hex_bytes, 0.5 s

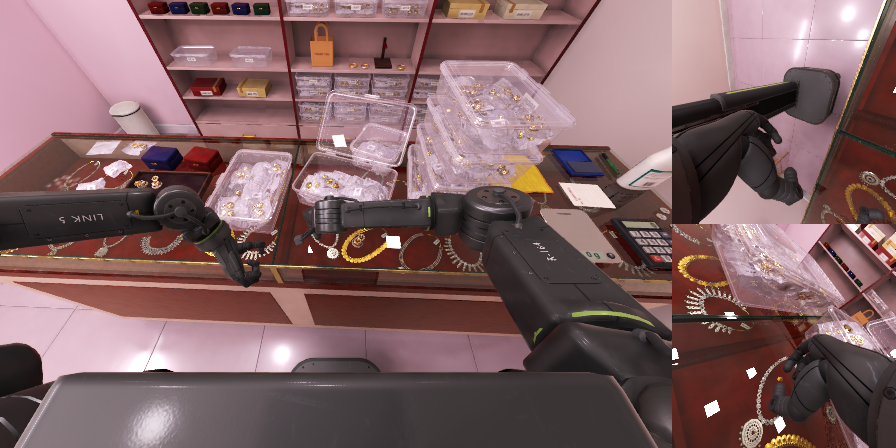R -67 554 367, 0 100 0, -47 0 88, 9, tips 14 24 90, 15 55 91, 5 37 62, -8 33 55, -18 32 50. L -162 463 221, 68 66 32, 14 -54 83, 23, tips 13 -15 90, 13 -64 91, 6 -37 63, -8 -34 55, -18 -33 50. Head 0 54. Camera 1452, 0 82 58, 100 0 0

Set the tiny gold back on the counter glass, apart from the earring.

7FF807803800800800FC17FF8407FF8097B67F1800800800800800800800800800800800800800800800B6F800800800800800800800800800800800800800800800800800
